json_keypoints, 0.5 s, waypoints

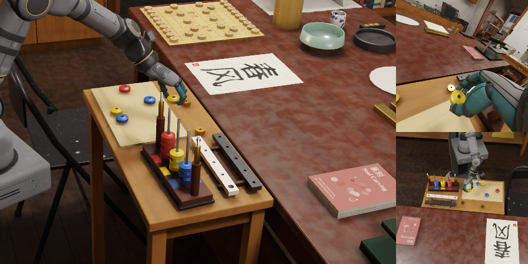R 547 -103 99, 32 8 -94, 23 -97 0, 29, tips 12 18 104, 20 58 105, 5 60 105. Base. Camera -472 -1236 944, 60 60 -53, 74 -67 6
{"arm": {"points": [508.8, -112.4, 211.9, 541.6, -79.0, 98.7, 553.0, -126.4, 98.5], "thumb": [12.1, 17.8, 104.5], "index": [20.5, 58.4, 105.5], "middle": [5.3, 59.9, 105.0]}, "base": [0.0, 0.0, 0.000]}

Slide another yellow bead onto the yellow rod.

{"arm": {"points": [444.2, -205.3, 271.9, 482.9, -187.9, 158.4, 483.4, -221.3, 158.4], "thumb": [12.5, 20.1, 103.9], "index": [20.2, 56.3, 105.2], "middle": [5.3, 58.7, 104.8]}, "base": [0.1, 0.2, 0.000]}
